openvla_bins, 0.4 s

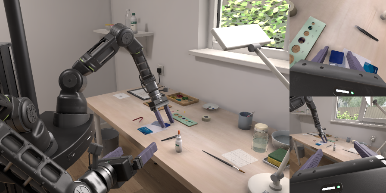R -27 156 769, 46 -24 86, 84 -20 -51, 110. L 126 147 1459, 40 91 -6, -69 26 -67, 66. Camera 636, -3 -94 -33

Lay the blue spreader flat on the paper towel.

128 128 128 128 128 128 255 128 128 128 128 128 128 97
